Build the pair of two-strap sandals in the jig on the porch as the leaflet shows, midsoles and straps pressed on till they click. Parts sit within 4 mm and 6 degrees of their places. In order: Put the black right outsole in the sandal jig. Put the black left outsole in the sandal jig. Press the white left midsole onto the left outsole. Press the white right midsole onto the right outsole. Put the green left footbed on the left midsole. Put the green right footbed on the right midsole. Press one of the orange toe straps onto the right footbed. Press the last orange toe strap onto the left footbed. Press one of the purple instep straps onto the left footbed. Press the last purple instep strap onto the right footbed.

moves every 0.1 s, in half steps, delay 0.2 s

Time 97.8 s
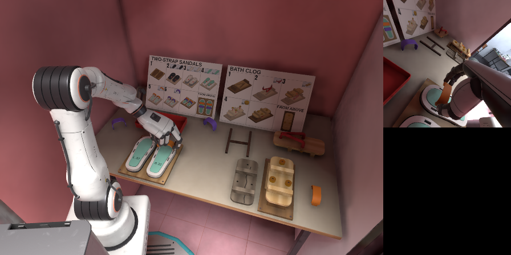C543 R465705444502600500595498469070t521521677i534613678m509612678r485560580l469559572e428579369

hold
hold
hold
hold
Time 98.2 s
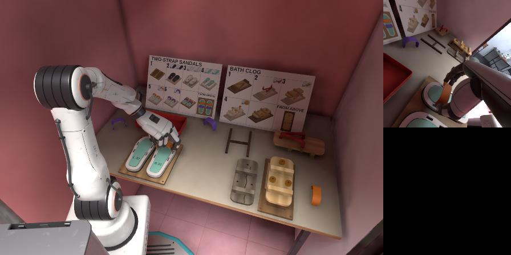C543 R464706444501600500595499469070t521521677i534613678m509613678r485560580l469559572e428579369

R502502502
hold
hold
hold
R500510498500500502500
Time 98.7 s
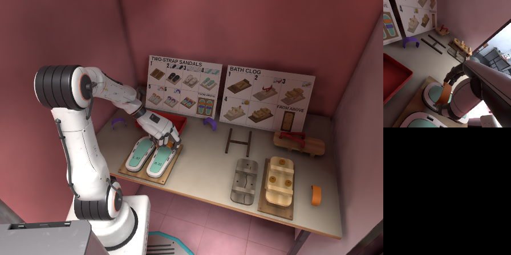C543 R464706445501600500595499469070t521521677i534613678m509613678r485560580l469559572e428579369

R502516498
R502518498
R500518498
R500520500
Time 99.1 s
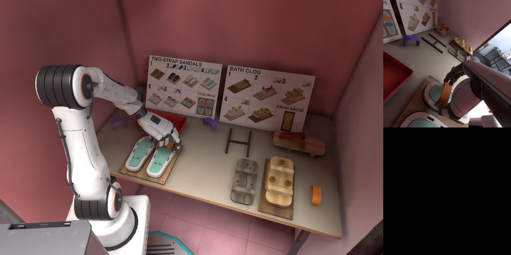C543 R465709445500600500595500469070t521521677i534613678m509613678r485560580l469559572e428579371

R500520500
R500522500
R500524500
R500528498
